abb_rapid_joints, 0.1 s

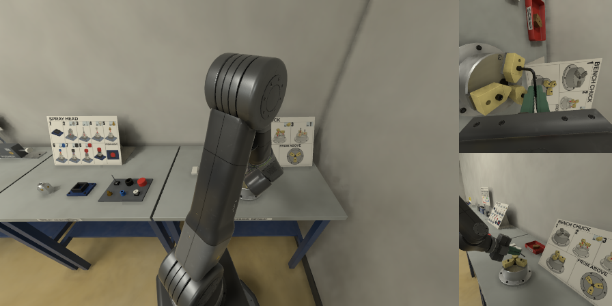R joints 65 31 110 112 35 -50, 389 -363 997, 77 -38 -51, 47 -19 86, 4. Torso joints 489. Base. Camera -90 -36 1543, 72 -32 -62, -40 -92 0
MoveAbsJ [64.9,31.3,110.4,112.0,35.3,-50.4], vmax, fine, tool0;
g_MoveTo 4.4;
Set_torso [488.9];
Set_base [0.0,0.0,0.0];

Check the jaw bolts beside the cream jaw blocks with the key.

MoveAbsJ [64.9,30.7,112.8,118.6,33.9,-54.2], vmax, fine, tool0;
g_MoveTo 0.0;
